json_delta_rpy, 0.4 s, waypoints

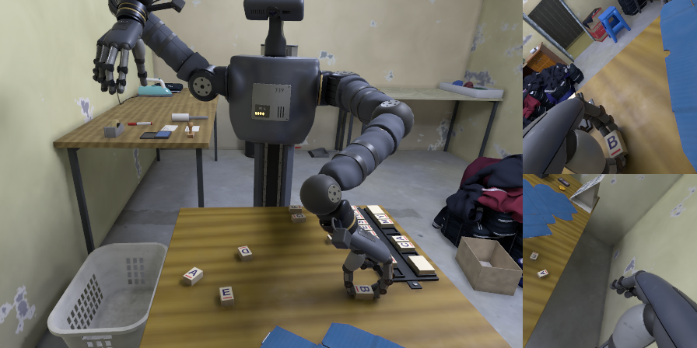R 478 -274 367, 0 0 -100, 100 0 0, 96, tips 15 -12 123, 21 106 124, 4 106 125, -13 107 122, -28 104 102. L 638 256 18, 0 0 -100, 13 -99 0, 33, tips 15 -21 125, 24 -69 126, 6 -69 126, -10 -40 66, -21 -39 60. Base. Camera 1180 111 465, -92 -12 -38, -14 99 3

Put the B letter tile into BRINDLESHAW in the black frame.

{"right": {"position": {"x": 0.0, "y": 1.0, "z": 0.0}}, "left": {"position": {"x": -1.3, "y": 0.5, "z": 22.7}, "grip": 0.18, "thumb": {"thumb_x": 0.9, "thumb_y": -9.1, "thumb_z": -2.0}, "index": {"index_x": -0.1, "index_y": 2.9, "index_z": -0.2}, "middle": {"middle_x": 0.0, "middle_y": 2.9, "middle_z": -0.3}, "ring": {"ring_x": 0.0, "ring_y": -0.5, "ring_z": -2.5}, "little": {"little_x": 0.0, "little_y": 0.0, "little_z": -2.0}}, "base": {"forward": -0.3, "left": 0.0, "turn_left": 0.0}}
